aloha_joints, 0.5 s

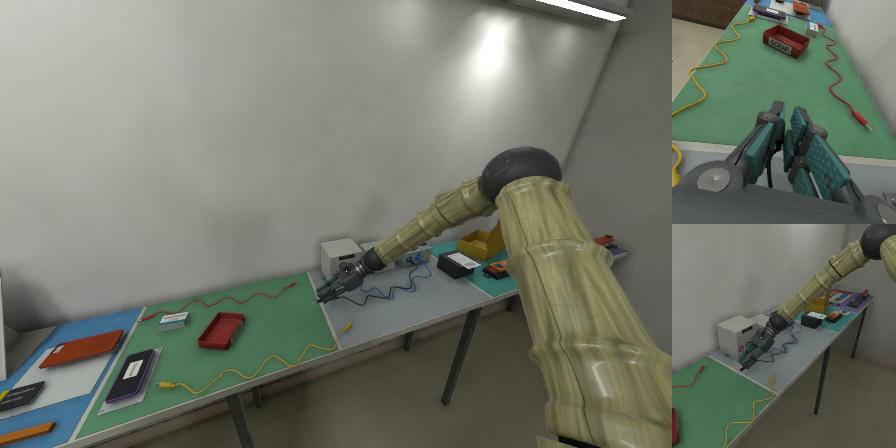R joints 125 25 17 96 38 -49 52, 780 -105 75, -2 84 -54, 100 1 -3, 11. Torso joints 557. Camera 141 -19 638, 90 -18 -40, -20 -98 0
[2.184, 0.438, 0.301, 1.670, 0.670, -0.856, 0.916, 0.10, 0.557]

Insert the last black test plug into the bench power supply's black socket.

[2.313, 0.561, 0.299, 1.888, 0.932, -0.356, 0.911, 0.00, 0.557]
